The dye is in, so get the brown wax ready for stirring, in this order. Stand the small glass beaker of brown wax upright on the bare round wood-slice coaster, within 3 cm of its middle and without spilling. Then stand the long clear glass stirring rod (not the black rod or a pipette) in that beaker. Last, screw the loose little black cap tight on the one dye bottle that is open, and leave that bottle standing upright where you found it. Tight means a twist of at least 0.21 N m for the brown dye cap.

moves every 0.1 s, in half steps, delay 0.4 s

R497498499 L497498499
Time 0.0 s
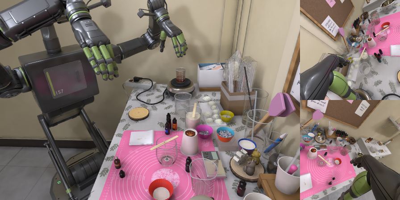C530 R462551387501600500562500421096t515488623i521606624m504606625r487607622l472604602e380532380 L519569475500600499438501578096t515512623i521394624m504394625r487393622l472396602e498571549

hold
Li501500500r500511501l500502501
Li502500500m501500500r500542494l502524507
Li502500500m502500500r502563467l506554496
Lr503550448l507561468
Ll505538455
Ll501511465
Ll500500486
Lt500499500i501501500m500501500r500500495l500499494
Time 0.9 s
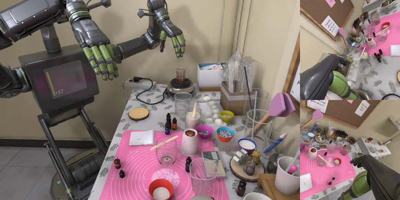C530 R462551387500600500562500421096t515488623i521606624m504606625r487607622l472604602e380532380 L519569475500600499438500578096t515512623i523395624m505394625r488438613l474424609e498571549

L505504513499502498500t500488501i500508501m500512500
L513514536497504497500i500508501
L525528559495508498500t500493501i500507501m500505500
L534538579494512496500t500498500i500502500m500501500
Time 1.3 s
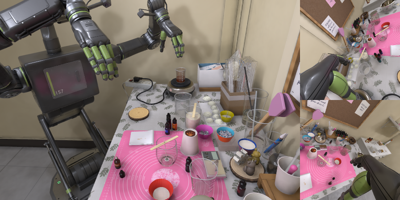C530 R462551387500600500562500421096t515488623i521606624m504606625r487607622l472604602e380532380 L519569475500600499438501578096t515512623i523394624m506394625r490460571l478462563e498571549

L539542586493512494500i500503500m500501500
L540544588493512494500e477588502
L533546575496510495500e468562517
L524554557499508496500e464548522
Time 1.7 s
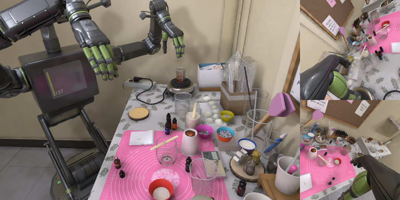C530 R462551387500600500562500421096t515488623i521606624m504606625r487607622l472604602e380532380 L523572482501600497440503580083t515501624i523403625m506404625r490460566l478461560e498582550

L513552534e465540522
L504548516e467530521
L499530503e476518516
hold
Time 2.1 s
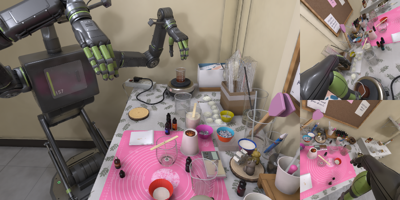C530 R462551387500600500562500421096t515488623i521606624m504606625r487607622l472604602e380532380 L531583499504600491448510585080t515500624i523406625m506405625r490460566l478461560e493602550

L499500498
hold
hold
hold
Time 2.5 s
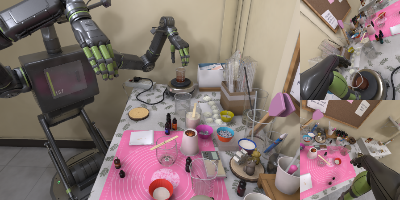C530 R462551387500600500562500421096t515488623i521606624m504606625r487607622l472604602e380532380 L533593504505599491449510586080t515500624i523406625m506405625r490460566l478461560e487608554

L497496499
L497494497
hold
hold
L497500499t500498500i500501500m500501500
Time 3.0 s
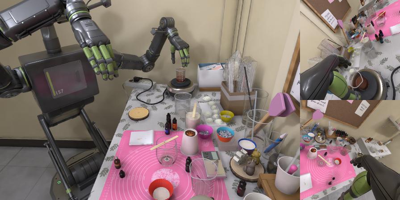C530 R462551387500600500562500421096t515488623i521606624m504606625r487607622l472604602e380532380 L533593504505599491449510586080t515500624i523406625m506405625r490460566l478461560e487608554

L502516499t500495500i500505500m500505500e489508506
L504532499499502498500t500495500e478514515
L506540500i500504500m501505500e473520514
L506542500t500495500m500502500l500500499
L507538497t500499500i501500500
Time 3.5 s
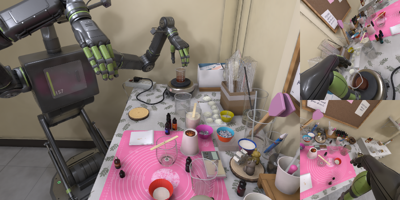C530 R462551387500600500562500421096t515488623i521606624m504606625r487607622l472604602e380532380 L533593504505599491449510586079t515500624i523406625m506405625r490460566l478461560e487608554

L506532498i500501500
L501518497l501500500
L499506498
hold
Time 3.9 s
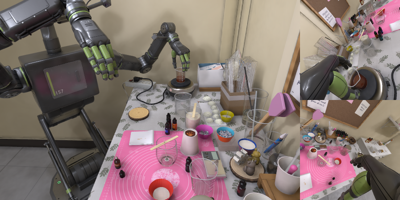C530 R462551387500600500562500421096t515488623i521606624m504606625r487607622l472604602e380532380 L535601504506599491450511586069t515495624i523411625m506411625r490460566l478461560e482612556

Lt500494500i500506500m500506500
Lt500488500i500512500m500512500
Lt500488500i500512500m500512500
Lt500499500i501500500m501500500
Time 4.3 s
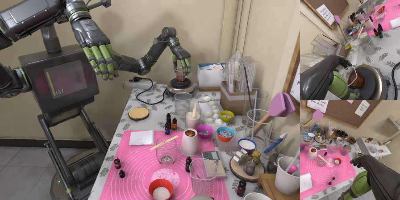C530 R462551387500600500562500421096t515488623i521606624m504606625r487607622l472604602e380532380 L536606503506599491450511586068t515494624i523412625m506411625r490460566l479461559e480615556

Lt500495499i500501499m500501499r500499499
Lt501488498i499505499m500504498r500500497l500500498
Lt501482497i499509499m500509498
Lt501485498i499509499r500500497l501500497
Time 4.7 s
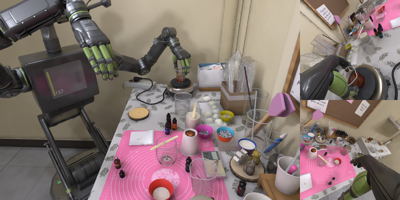C530 R462551387500600500562500421096t515488623i521606624m504606625r487607622l472604602e380532380 L536606503506599491450511586049t515485624i524422626m506422626r490460566l479461559e480615556

Lt501484498i499510499m500509499r500500497
Lr500500497l501499497
Lr500500497
Lt501483497r500500497l500500498
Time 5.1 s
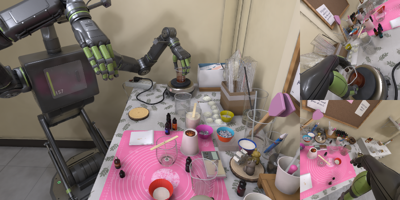C530 R462551387500600500562500421096t515488623i521606624m504606625r487607622l472604602e380532380 L536606503506599491450511586046t515483624i524422625m506422625r490460564l479461557e480615556

Lm500507498r500500497l500500498
L497494499
L495478498500502500500
L491460493500504500500r499499499l500499499
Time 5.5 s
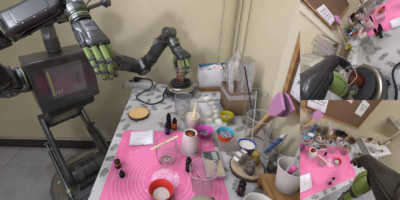C530 R462551387500600500562500421096t515488623i521606624m504606625r487607622l472604602e380532380 L536606503506599491450511586046t515483624i524423625m506423625r491460560l479460554e480615556

L476464481500514500500
L458478467500526500500
L443490457500534500500t500483497r500499499l500499499
L437496453500536500500
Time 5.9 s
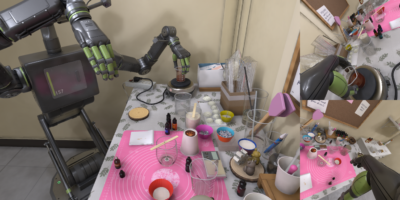C530 R462551387500600500562500421096t515488623i521606624m504606625r487607622l472604602e380532380 L535603503506599491451511587046t515483624i524423625m506423625r491460558l479460552e481614556

L437500453501538502500
L437502453499538503500t501483497r500498499
L437504453498538501500
L440508454500538500500e504492500
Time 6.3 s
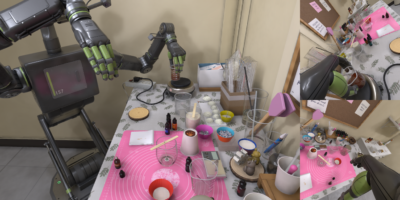C530 R462551387500600500562500421096t515488623i521606624m504606625r487607622l472604602e380532380 L526599496504599490469511594046t515483624i524423625m506423625r490459557l478459551e484611555

L440512454500538500500e504490500
L439516452499538503500e507490497
L440518454499536503500e507492497
L440520454500536500500
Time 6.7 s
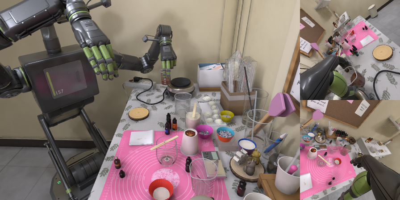C530 R462551387500600500562500421096t515488623i521606624m504606625r487607622l472604602e380532380 L513600486501599489497511599046t514483624i524423625m506423625r490457556l478459551e485611554

L440520454498538501500
L440518454498538501500
L440518454498538501500
L440518454500538500500
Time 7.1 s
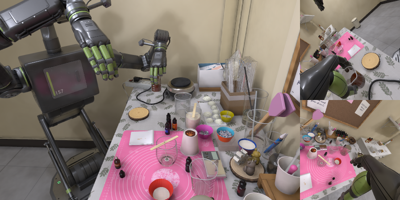C530 R462551387500600500562500421096t515488623i521606624m504606625r487607622l472604602e380532380 L500604476498599490524510596046t515483624i524423625m506423625r490457556l478459551e487608554

L441518456500536500500
L443520457498534501500
L456528468498526501500
L470536477498518501500
